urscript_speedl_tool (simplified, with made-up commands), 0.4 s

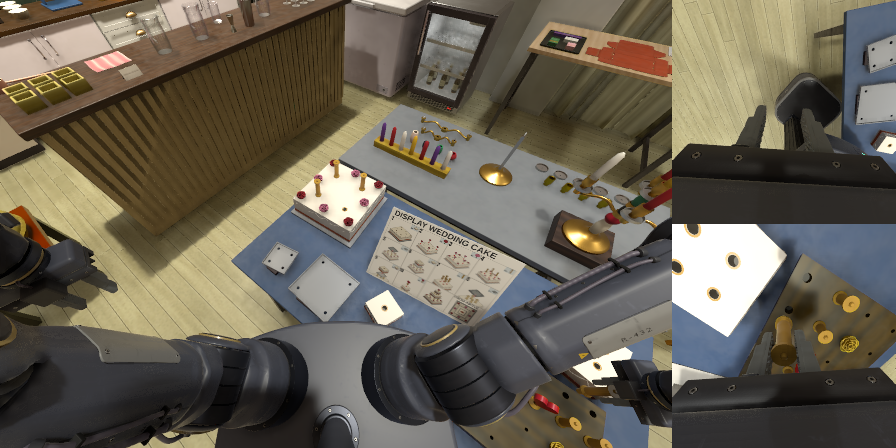R 636 703 -5, 0 100 0, -7 0 -100, 24. L -448 448 145, 0 100 0, 80 0 60, 41. Base. Head -1 56. Camera 829, 0 83 56, 100 0 0

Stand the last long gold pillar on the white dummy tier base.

right: speedl(in_tool([-0.195, -0.172, -0.098, 0.00, -0.01, -0.63]), a=5)
right: rq_move(209)
left: speedl(in_tool([0.000, -0.001, 0.000, 0.00, 0.00, 0.00]), a=5)
left: rq_move(159)
set_base([0.000, 0.000, 0.000])
set_head([0.00, 0.00])
